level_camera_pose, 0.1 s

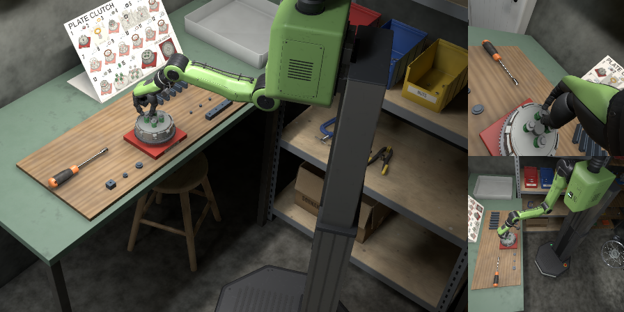R -232 1341 1606, 0 100 0, -95 0 32, 3, tips 10 34 125, 17 60 126, 7 45 76, -10 40 68. Base. Camera 2317, 3 69 73, 100 -4 0
R442835651500600500405500532003t500500500i500500500m500500500r500500500 B500500500

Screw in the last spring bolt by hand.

R442836651500600500405500532000t506501499i498499500r500500499
